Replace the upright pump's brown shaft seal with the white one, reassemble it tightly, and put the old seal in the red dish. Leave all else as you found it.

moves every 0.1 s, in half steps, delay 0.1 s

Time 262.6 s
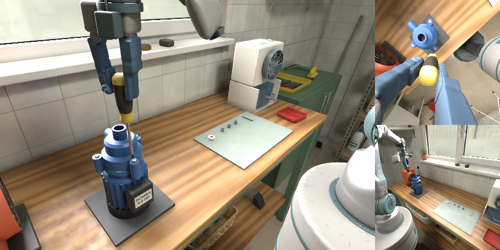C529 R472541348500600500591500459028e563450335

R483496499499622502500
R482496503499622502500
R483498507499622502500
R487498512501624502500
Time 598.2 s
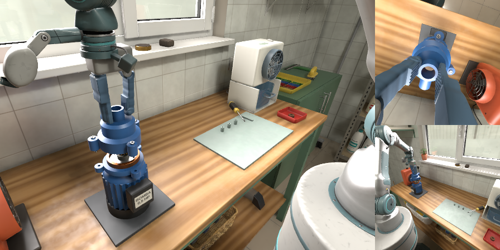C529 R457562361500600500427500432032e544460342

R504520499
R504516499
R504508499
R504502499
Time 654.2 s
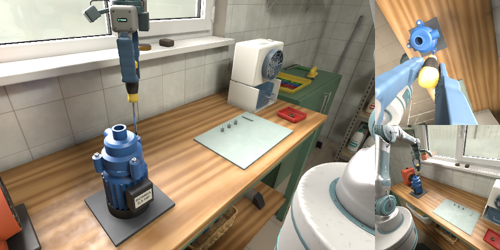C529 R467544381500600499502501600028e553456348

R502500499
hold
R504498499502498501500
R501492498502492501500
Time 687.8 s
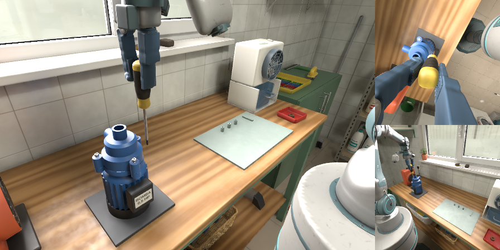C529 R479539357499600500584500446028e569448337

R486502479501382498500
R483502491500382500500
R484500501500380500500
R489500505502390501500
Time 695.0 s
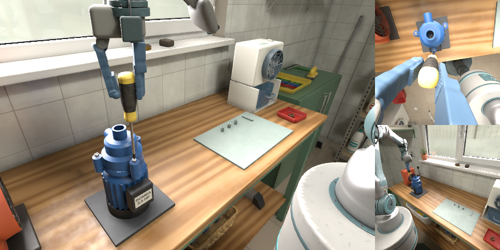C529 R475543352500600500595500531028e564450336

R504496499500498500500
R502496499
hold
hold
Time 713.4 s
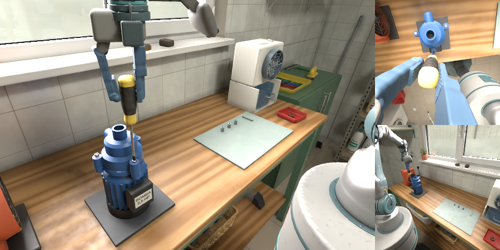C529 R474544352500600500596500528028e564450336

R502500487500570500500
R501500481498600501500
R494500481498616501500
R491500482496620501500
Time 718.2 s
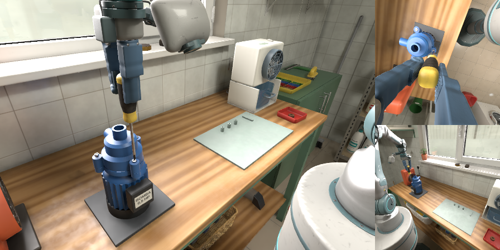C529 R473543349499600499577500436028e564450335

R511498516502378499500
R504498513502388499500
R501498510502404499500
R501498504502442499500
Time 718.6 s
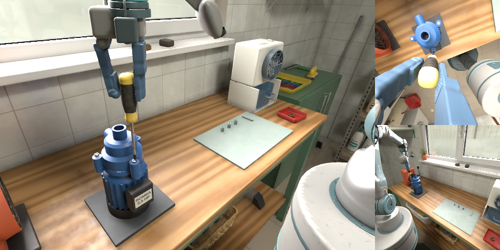C529 R475543352500600499599500515028e565450336

R502498499502478501500
hold
hold
R504502499
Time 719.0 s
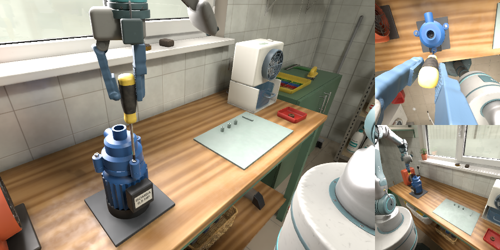C529 R474543352500600500595500532028e564450336

R502508499500502500500
R503506497500516500500
R504500493500534500500
R503500489500558500500
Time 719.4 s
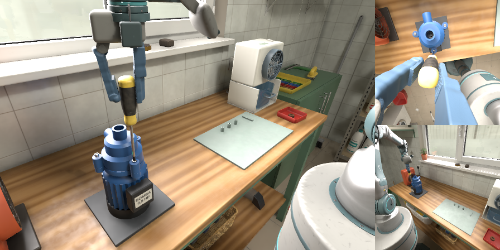C529 R474544352500600500597500524028e564450336

R502500485500574500500
R500500485498584501500
R496500487498586501500
R495500489496586501500
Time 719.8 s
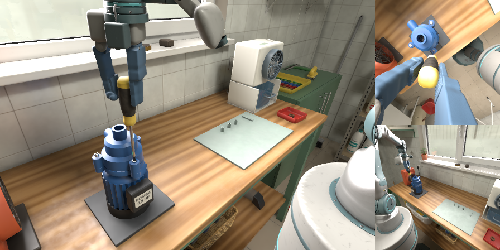C529 R474544349500600501596501471028e564450335

R493500490498582501500
R496500493498566501500
R497500497499548502500
R499500498497540503500
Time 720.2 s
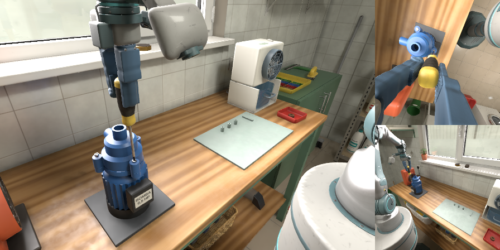C529 R472545348500600501565501424028e562451335

R499500498499538502500
R497500497498538501500
R497500497498536501500
R498500499498536501500
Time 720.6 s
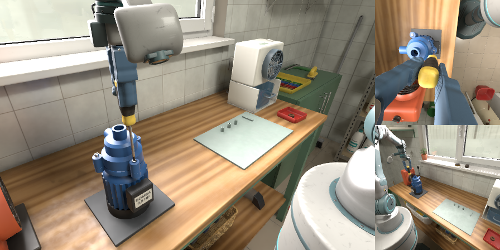C529 R471545348500600501545500411028e562451335

R498500499499538502500
R498500499499538502500
R498500499499538502500
R498500499498538501500
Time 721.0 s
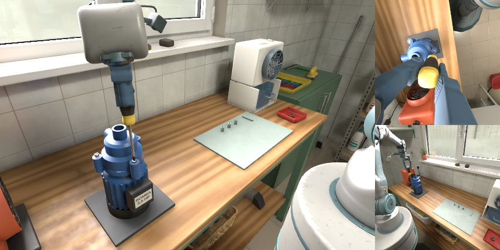C529 R470545348500600500517500401028e560451335

R498500499500538500500
R498500499501530502500
R500500500499520502500
R502500501499516502500
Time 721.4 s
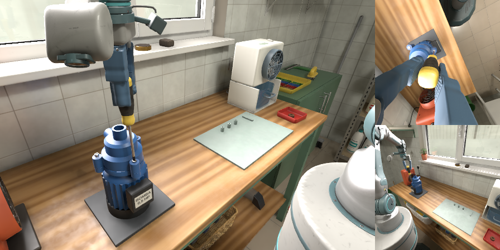C529 R469545348500600501498501400028e560452335

R502500499498514501500
R500500500500514500500
R500500500500516500500
R502500499499516502500
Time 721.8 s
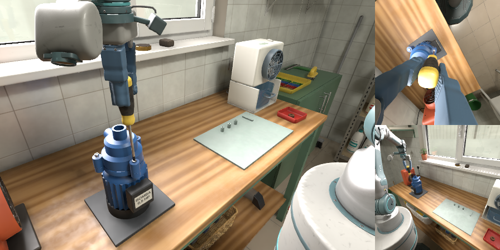C529 R469545348500600501490501401028e559452335

R502500499499514502500
R504496499500498500500
hold
hold
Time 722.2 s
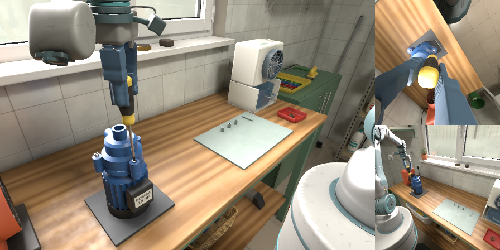C529 R469545348500600501487501401028e559452335

hold
hold
R506490498500494500500
R506486498500490500500
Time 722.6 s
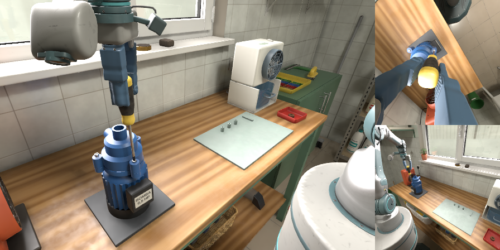C529 R469544348500600500488500401028e560452335

R506486498
R504490499500492500500
R504492493499462498500
R505492488499428498500
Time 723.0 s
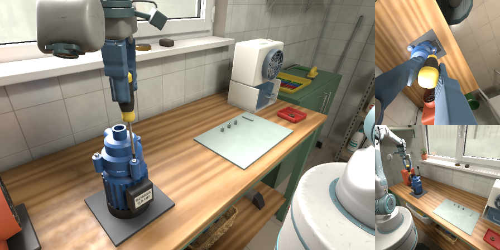C529 R469542348500600500495500400028e560451335

R501490481500410500500
R491488478500408500500
R477486480502408499500
R465488487501408498500
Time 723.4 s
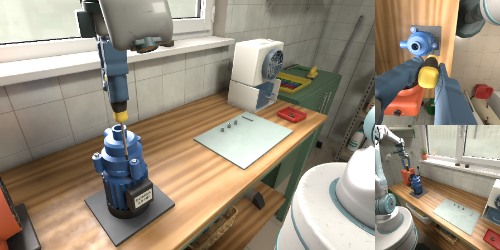C529 R468541344500600500556500417028e560451335

R458488500501408498500
R454492514500408500500
R457494529501408502500
R464498540501406502500
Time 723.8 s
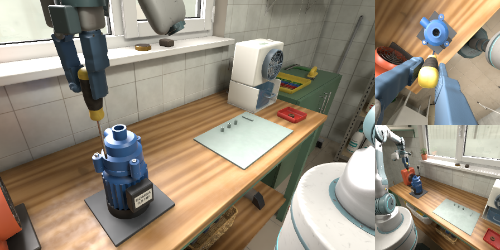C529 R457539346501600500598499478028e550456336

R473500543502406499500
R479500544502408499500
R486500537502408501500
R491500528501412502500
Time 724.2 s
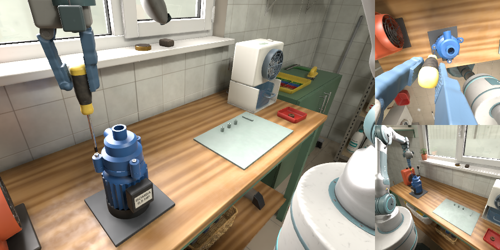C529 R452540354501600500593499537028e545459339

R498506515501444502500
R501512504
R504510499502498499500
hold
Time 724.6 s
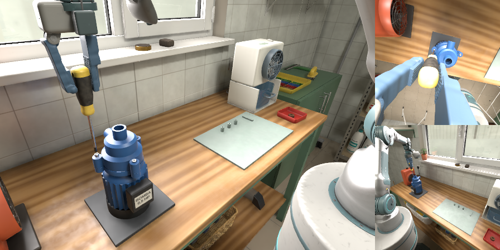C529 R451542358500600500576500565028e544461341

hold
R504496499501498502500
hold
hold
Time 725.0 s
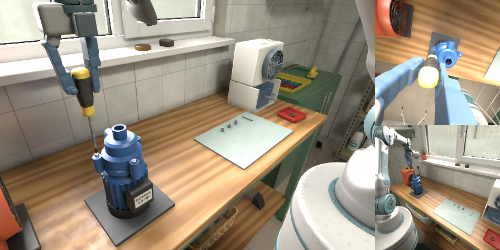C529 R451542358500600500575499566028e543461340

R503504497
R503508497
R505506496
hold
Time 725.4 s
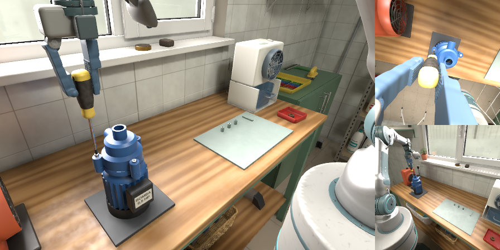C529 R451543357500600500575500566028e544461340

hold
hold
R503502497498518499500
R504502493498540501500
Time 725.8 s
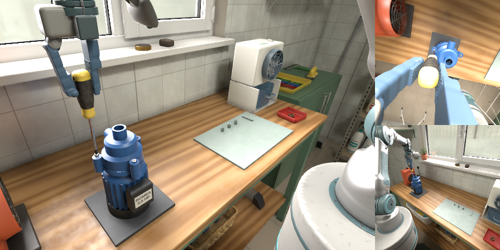C529 R451543357500600500576500565028e544460340

R506502486500572500500
R506502479500600500500
R504502478498616501500
R498500480496618501500
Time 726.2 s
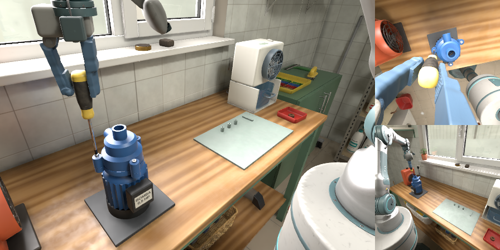C529 R451543354500600502599500513028e544460339

R493500483494618502500
R489500484494620502500
R488500487496620501500
R485500490497618503500
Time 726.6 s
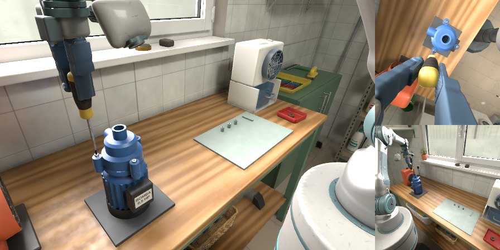C529 R449543351501600501567501426028e542462338

R484500494497618503500
R485500498497618503500
R484500503497618505500
R488500508497618505500
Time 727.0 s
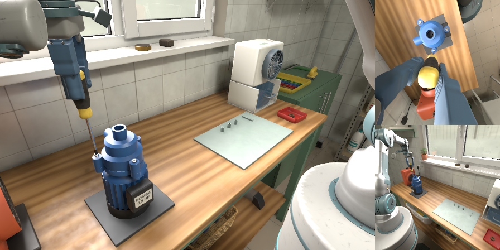C529 R445544351502600501499501400028e539464338

R489500512497618505500
R491498513499618504500
R494500514499618504500
R499500517501618504500
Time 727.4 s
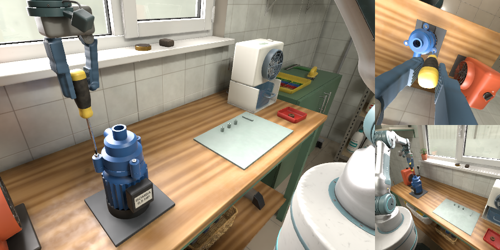C529 R443544354502600500423501436028e536466340

R503500518501618504500
R507500517501618504500
R511500516501618504500
R515500514501618502500
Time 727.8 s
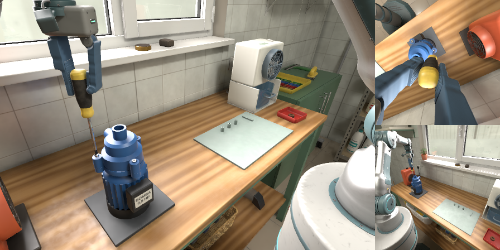C529 R443544358501600499401501516028e536466341

R517500509502618501500
R519500507502618501500
R520500503502618501500
R516500499500610500500
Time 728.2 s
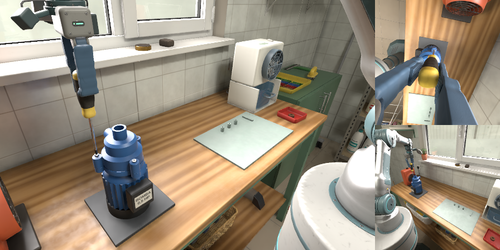C529 R446544360500600499448500585028e539464342

R510500497500570500500
R505500496500526500500
hold
R503500497501500502500
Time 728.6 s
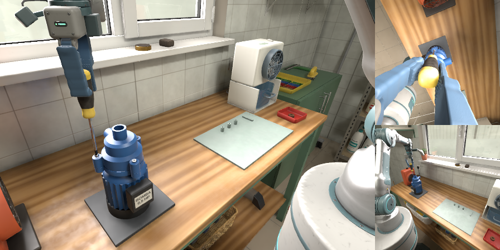C529 R448544360501600500487500599028e540463342

hold
hold
R502492499500490500500
R498486499500474500500
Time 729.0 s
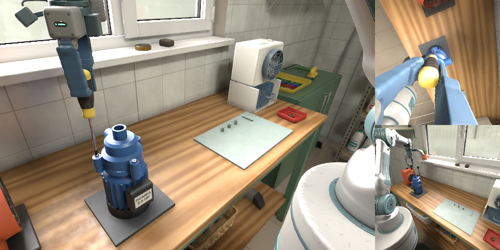C529 R448544360500600500487500599028e540463342

R491486498500436500500
R484492496501400502500
R483496492500380500500
R486496487500378500500
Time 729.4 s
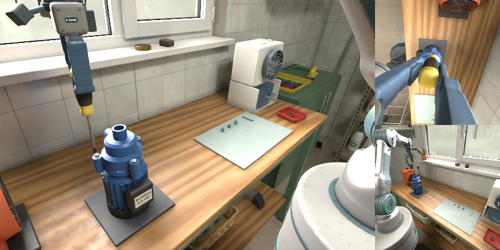C529 R444542359501600500430500571028e537465342

R492496481500376500500
R496496480498378501500
R500496479498378501500
R505498480500378500500
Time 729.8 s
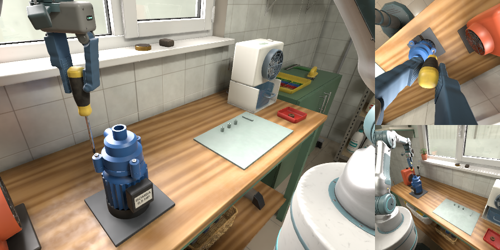C529 R442542356500600500400500502028e536466341

R508498479500378500500
R513496480500378500500
R516494483499376498500
R521496487499376498500
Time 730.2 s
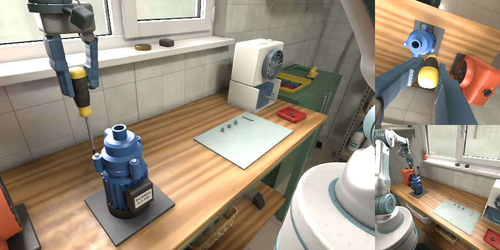C529 R444542352499600500436500423028e538465339

R522498491499378498500
R524498495499378498500
R523496500500376500500
R522496504502376499500
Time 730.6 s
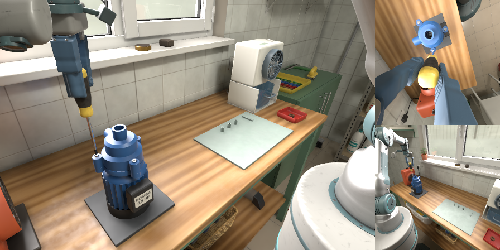C529 R448542351500600499531499405028e542461338

R521496508502378499500
R518496511501378498500
R515496514501376498500
R511498517502378499500
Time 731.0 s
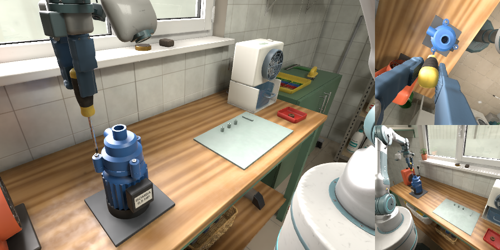C529 R451542353500600499589499454028e544460339

R506498515502388499500
R503500510502404501500
R501498502502442501500
R502498499502478501500
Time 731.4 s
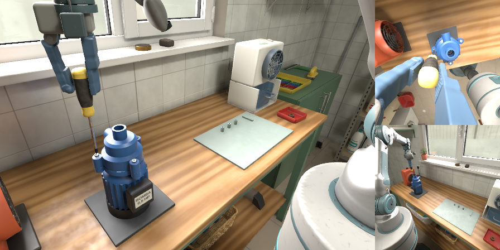C529 R451543356500600499596500528028e544460340

hold
hold
R504502499500500500500
R503508497500502500500
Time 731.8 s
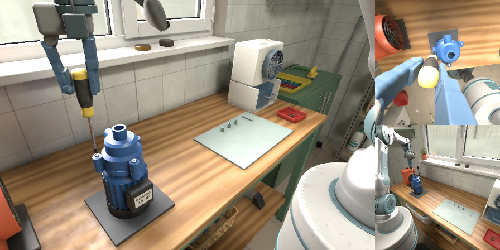C529 R451543356500600500595500532028e544460340

R503506495500516500500
R504500493500536500500
R502500487498570501500
R499500482498600501500
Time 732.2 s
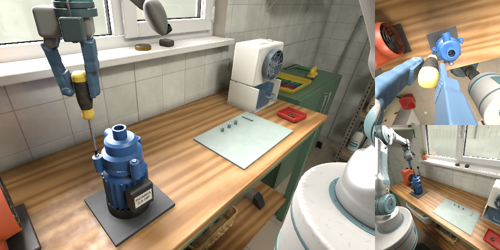C529 R451544355500600501599500514028e544460339

R494500479498616501500
R491500482498620501500
R488500487496620501500
R485500492495620504500
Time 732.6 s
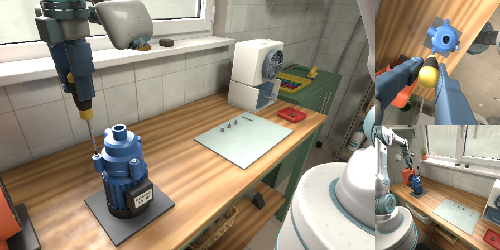C529 R449544351501600502569501428028e542461338

R484500496495618504500
R485500498497618503500
R484500503497620503500
R485500506499620504500
